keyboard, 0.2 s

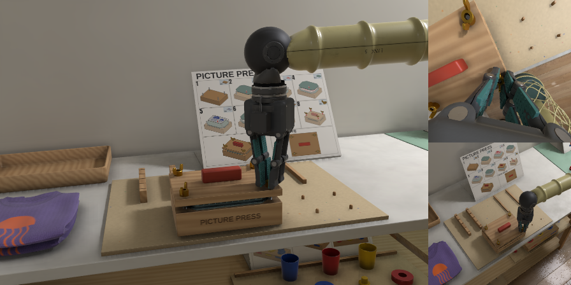R 96 267 738, 0 100 -1, 86 -1 -51, 13. Base. Camera 376, -1 26 97, 100 4 0

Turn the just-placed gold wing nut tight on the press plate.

> q2 z32
